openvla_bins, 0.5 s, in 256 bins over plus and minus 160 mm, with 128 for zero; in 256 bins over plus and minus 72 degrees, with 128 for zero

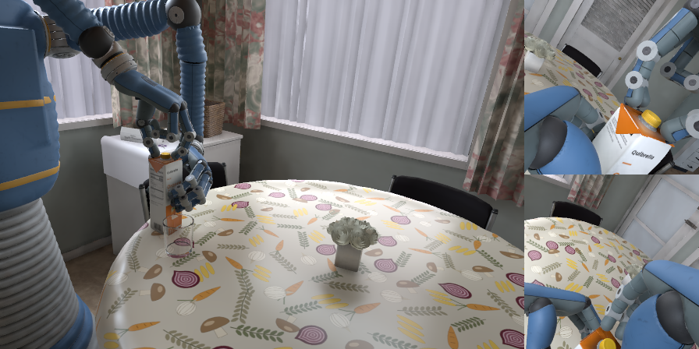R -265 -69 990, -1 94 33, 100 3 -4, 36, tips 26 44 198, 42 106 200, 11 105 199, -18 65 106. L -277 49 1027, -51 59 -62, -85 -21 49, 60, tips 27 -29 198, 37 -116 199, 7 -115 199, -22 -114 194. Camera 1282, 6 -94 -34

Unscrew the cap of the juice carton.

128 128 129 124 179 146 60 128 128 128 128 128 128 128 128 128 128 128 128 128 128 128 128 128 128 76 128 128 128 128 128 128 128 128 128 128 128 128
